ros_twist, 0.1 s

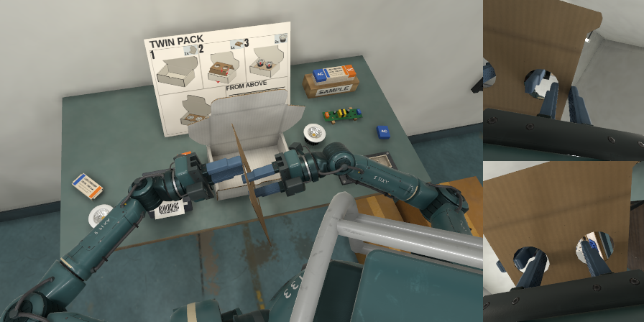R 375 47 213, 0 97 -26, -21 -25 -94, 58. L 394 77 291, -2 -96 26, 22 25 94, 19. Base. Camera 67 185 930, 46 -16 -87, -24 -97 5

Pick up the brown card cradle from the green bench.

right_twist: {linear: {x: 0.000, y: -0.001, z: -0.009}, angular: {x: 0.00, y: 0.00, z: 0.00}}
right_gripper: {position: 0.018}
left_twist: {linear: {x: 0.000, y: 0.000, z: 0.000}, angular: {x: 0.00, y: 0.00, z: 0.00}}
left_gripper: {position: 0.000}
cmd_vel: {linear: {x: 0.000, y: 0.000}, angular: {z: 0.00}}
